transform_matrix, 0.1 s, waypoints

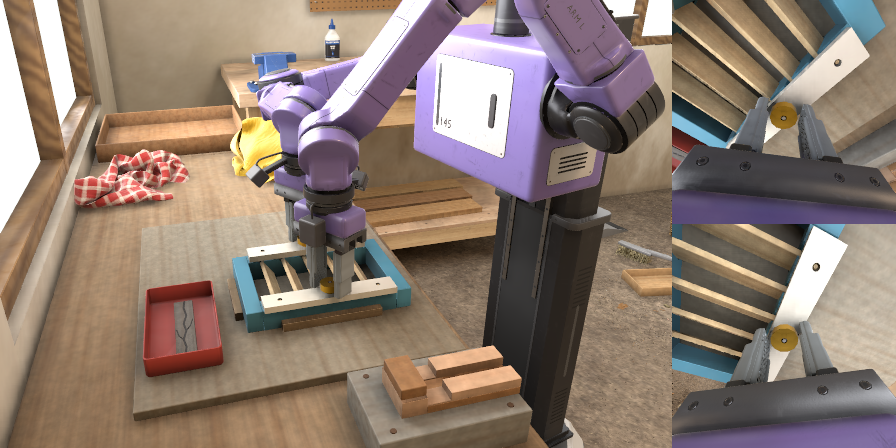R 445 -20 873, 0 0 -100, 36 -93 0, 37. L 478 133 872, 0 0 -100, -36 93 0, 37. Base. Camera 813 788 1309, -42 -80 -42, -88 47 -1
right matrix: 0.934 0.357 0.000 0.445 0.357 -0.934 -0.001 -0.020 0.000 0.001 -1.000 0.873; gripper: 0.037
left matrix: -0.931 -0.364 0.002 0.478 -0.364 0.931 0.002 0.133 -0.003 0.002 -1.000 0.872; gripper: 0.037
base: 0.000 0.000 0.000

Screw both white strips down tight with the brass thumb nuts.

right matrix: 0.988 0.157 0.000 0.445 0.157 -0.988 -0.001 -0.019 0.000 0.001 -1.000 0.872; gripper: 0.020
left matrix: -0.988 -0.155 0.002 0.478 -0.155 0.988 0.003 0.133 -0.003 0.002 -1.000 0.873; gripper: 0.020
